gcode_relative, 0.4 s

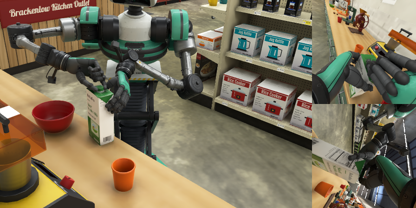R 545 -125 205, 77 54 -34, -59 81 -4, 8, tips 16 31 124, 15 64 126, 6 44 70, -10 40 62, -21 40 56. L 543 -115 153, 48 -72 -50, -83 -56 1, 82, tips 12 4 124, 22 -92 125, 5 -93 125, -12 -94 121, -28 -87 109. Camera 1513 -24 670, -88 9 -48, 7 100 5

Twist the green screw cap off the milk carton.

T1 G91 G1 X1.9 Y-1.8 Z0.6 A0.0 B-0.5 C16.7 S0.0
T1 M100 (thumb) -0.4 -1.6 0.4
T1 M100 (index) 0.2 -0.9 -1.2
T1 M100 (middle) 0.1 0.1 -2.7
T1 M100 (ring) 0.1 0.0 -2.5
T1 M100 (little) -0.5 -0.2 -1.6
T2 G91 G1 X-0.1 Y-0.1 Z0.0 A0.0 B0.0 C0.0 S67.2
T2 M100 (thumb) 0.9 0.1 0.9
